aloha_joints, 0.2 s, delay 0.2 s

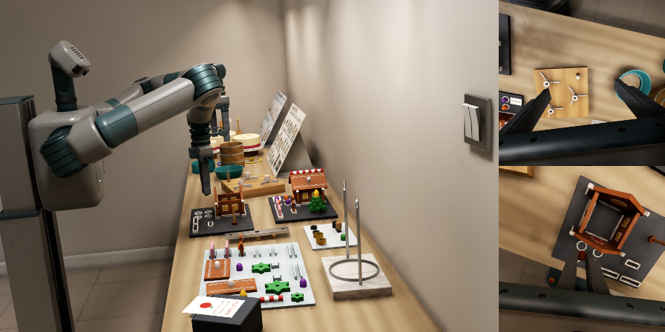R joints 113 -2 -112 104 -71 64 86, 463 116 98, 0 -1 -100, 20 -98 1, 16. L joints 115 65 -101 101 -78 99 -128, 553 451 225, 0 0 -100, -28 96 0, 128. Torso joints 608. Base. Camera 411 -1873 643, 10 97 -23, 99 -13 -8
[2.006, 1.141, -1.765, 1.762, -1.356, 1.734, -2.238, 1.00, 1.968, -0.038, -1.953, 1.818, -1.247, 1.120, 1.499, 0.12, 0.608, 0.000, 0.000, 0.000]

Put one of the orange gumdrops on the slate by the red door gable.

[2.006, 1.141, -1.765, 1.762, -1.356, 1.734, -2.239, 1.00, 1.953, -0.046, -1.968, 1.820, -1.271, 1.101, 1.513, 0.10, 0.608, 0.000, 0.000, 0.001]
